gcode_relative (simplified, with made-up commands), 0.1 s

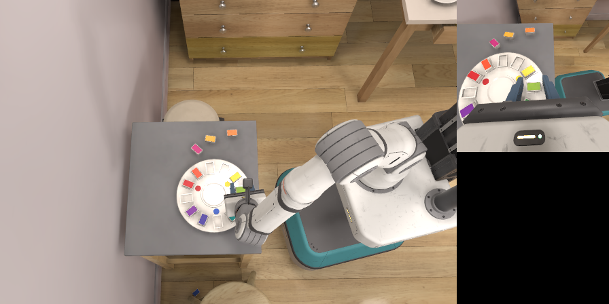R 462 -37 854, -7 -68 -73, -100 10 0, 40. Base. Camera 570 260 2072, -7 -32 -95, -97 24 0

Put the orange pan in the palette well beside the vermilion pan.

G91 G1 X-1.3 Y-12.5 Z3.5
